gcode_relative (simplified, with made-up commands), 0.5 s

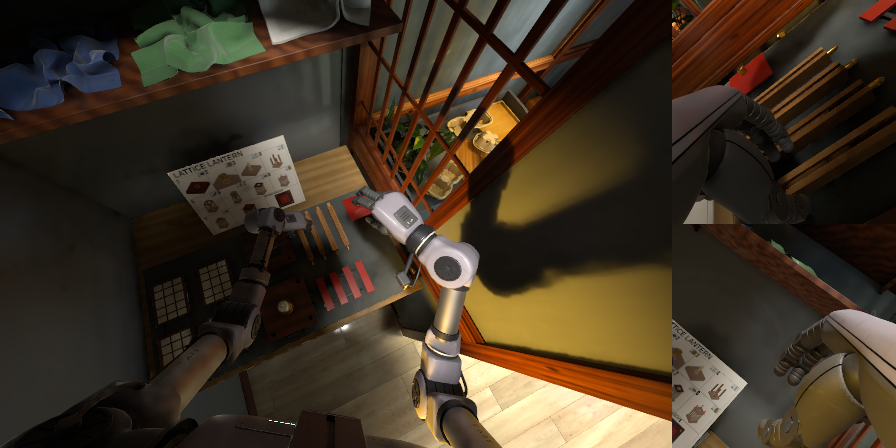R 454 -29 444, 44 48 -76, 49 58 65, 42, tips 15 18 124, 23 75 125, 5 75 125, -11 40 66, -27 38 60. L 502 192 60, 0 0 -100, -51 86 0, 42, tips 15 -18 125, 23 -75 126, 5 -75 125, -11 -40 66, -27 -37 59. Base. Camera 215 7 949, 36 5 -93, 13 -99 0

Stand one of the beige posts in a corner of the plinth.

T2 G91 G1 X1.8 Y0.4 Z-29.3 A0.0 B0.0 C0.0 S25.3
T2 M100 (thumb) 0.1 -9.9 -0.6
T2 M100 (index) -1.6 10.3 0.0
T2 M100 (middle) 0.0 8.1 0.0
